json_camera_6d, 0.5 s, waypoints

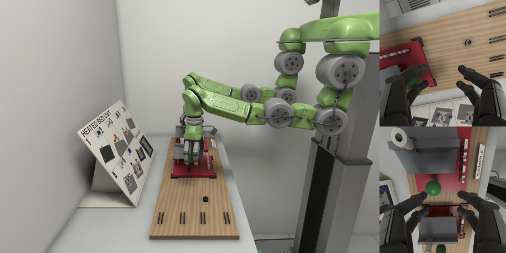R 12 7 1284, 1 95 32, 100 0 -1, 59, tips 18 -38 147, 18 37 147, -18 38 147, -18 -38 147. L 19 129 955, 1 95 33, -28 32 -91, 59, tips 18 37 146, 18 -38 146, -18 -37 146, -18 38 146. Base. Camera 582, -1 -95 -33
{"right": {"position": [0.012, 0.007, 1.284], "rotation": [0.010, -0.324, 0.946, 1.000, -0.004, -0.012], "gripper": 0.059, "thumb": [0.018, -0.038, 0.147], "index": [0.018, 0.037, 0.147], "middle": [-0.018, 0.038, 0.147], "ring": [-0.018, -0.038, 0.147]}, "left": {"position": [0.019, 0.129, 0.955], "rotation": [0.961, 0.084, -0.264, -0.277, 0.316, -0.907], "gripper": 0.059, "thumb": [0.018, 0.037, 0.146], "index": [0.018, -0.038, 0.146], "middle": [-0.018, -0.037, 0.146], "ring": [-0.018, 0.038, 0.146]}, "base": [0.000, 0.000, 0.000]}

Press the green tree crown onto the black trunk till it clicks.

{"done": true}
